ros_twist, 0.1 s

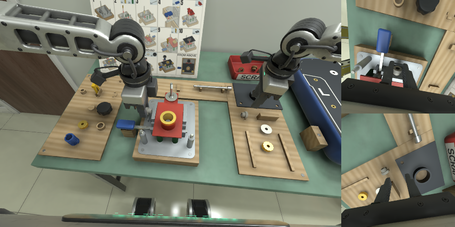R 438 -266 59, 6 -2 -100, 96 -27 6, 36. L 376 88 73, -1 0 -100, 100 -7 -1, 21. Base. Head 2 55. Camera 112 2 432, 57 2 -82, 3 -100 0

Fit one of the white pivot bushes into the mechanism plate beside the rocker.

right_twist: {linear: {x: -0.067, y: 0.025, z: -0.023}, angular: {x: 0.08, y: 0.13, z: 0.42}}
right_gripper: {position: 0.036}
left_twist: {linear: {x: -0.004, y: -0.007, z: -0.011}, angular: {x: 0.00, y: 0.00, z: 0.00}}
left_gripper: {position: 0.000}
cmd_vel: {linear: {x: 0.000, y: 0.000}, angular: {z: 0.00}}
head: {pan: 0.00, tilt: 0.00}
